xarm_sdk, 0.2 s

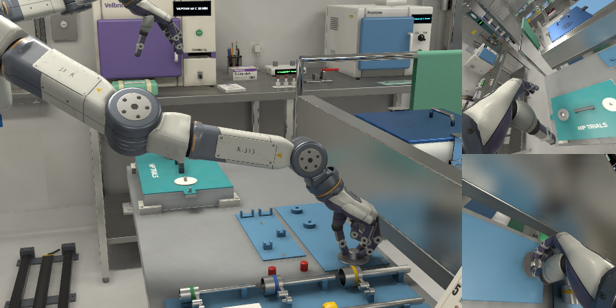R 668 -606 24, 0 0 -100, 87 -50 0, 14, tips 16 30 124, 24 58 125, 6 60 126, -10 41 58, -21 40 52. L 520 32 358, 0 0 -100, -100 0 0, 96, tips 15 12 123, 21 -106 124, 4 -106 125, -13 -107 122, -28 -104 102. Base. Camera -17 -1381 526, 45 85 -29, 88 -47 -1
right.set_servo_cartesian([668.0, -605.6, 24.0, -179.8, -0.1, 60.2])
right.set_gripper_position(124)
right.move_thumb(15.5, 30.4, 124.4)
right.move_index(24.3, 58.5, 125.1)
right.move_middle(5.7, 60.2, 125.7)
right.move_ring(-9.8, 40.6, 57.8)
right.move_little(-21.2, 40.1, 52.3)
left.set_servo_cartesian([520.1, 31.5, 357.9, 180.0, -0.1, -89.9])
left.set_gripper_position(850)
left.move_thumb(15.1, 12.0, 123.1)
left.move_index(21.1, -105.6, 124.2)
left.move_middle(4.0, -106.2, 125.3)
left.move_ring(-12.5, -106.9, 121.5)
left.move_little(-28.1, -104.4, 102.2)
base.move(0.0, 0.0, 0.0)

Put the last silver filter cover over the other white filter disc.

right.set_servo_cartesian([667.2, -605.1, 40.0, -179.9, 0.0, 60.1])
right.set_gripper_position(1)
right.move_thumb(16.5, 42.9, 121.1)
right.move_index(23.0, 52.7, 123.3)
right.move_middle(5.5, 53.2, 122.9)
right.move_ring(-9.8, 41.4, 56.1)
right.move_little(-21.2, 41.0, 51.5)
left.set_servo_cartesian([520.3, 31.5, 357.8, 180.0, -0.1, -89.9])
base.move(0.0, 0.2, 0.0)
